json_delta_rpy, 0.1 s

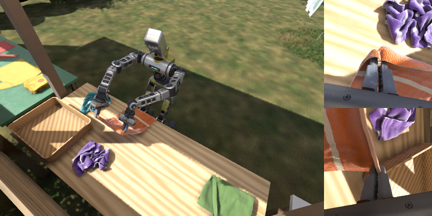R 720 -99 977, 55 0 -84, 84 -1 55, 3. L 706 146 966, 54 0 -84, 7 -100 5, 5. Base. Camera 1120 651 1936, -58 -31 -75, -53 85 6

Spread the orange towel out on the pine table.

{"right": {"position": {"x": 3.8, "y": 1.7, "z": -0.4}, "rotation": {"roll": 0.0, "pitch": -0.9, "yaw": 0.0}, "grip": 0.04}, "left": {"position": {"x": 1.1, "y": 4.7, "z": -0.5}, "rotation": {"roll": -0.1, "pitch": -0.5, "yaw": 0.0}, "grip": 0.05}}
